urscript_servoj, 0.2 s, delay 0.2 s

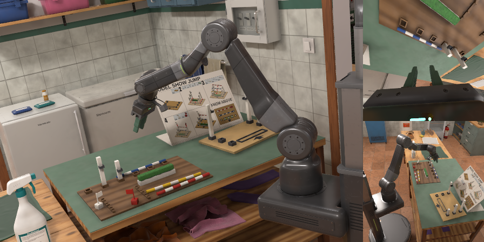R joints -15 38 70 -3 44 5, 718 97 203, 46 9 -88, -19 98 0, 31. Torso joints 470. Base. Camera -603 1297 763, 64 -71 -30, -77 -62 -16
servoj([-0.2561, 0.6694, 1.2216, -0.0470, 0.7594, 0.0872])
rq_move(183)
set_torso([0.470])
set_base([0.000, 0.000, 0.0000])

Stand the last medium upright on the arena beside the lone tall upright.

servoj([-0.4430, 0.7972, 1.0560, -0.2937, 0.9074, 0.6766])
